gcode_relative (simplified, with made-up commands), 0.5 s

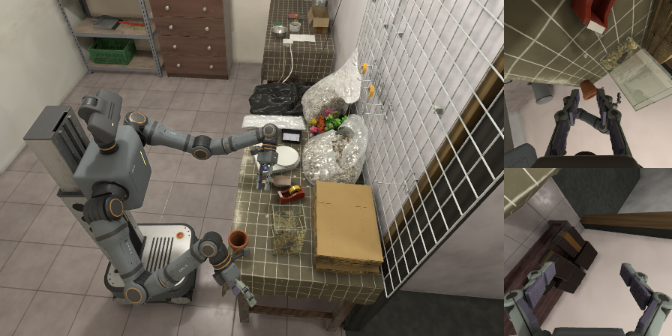R 547 -445 71, 47 -50 -72, 47 -55 69, 106. L 620 1 121, -16 -78 -61, 73 -51 46, 31. Camera 569 -805 1132, 0 67 -75, 100 -1 0

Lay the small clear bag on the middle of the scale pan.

T1 G91 G1 X0.0 Y0.0 Z0.0 A0.0 B0.0 C0.0 S106.0
T2 G91 G1 X30.3 Y102.1 Z-2.8 A10.0 B-17.0 C3.3 S34.0
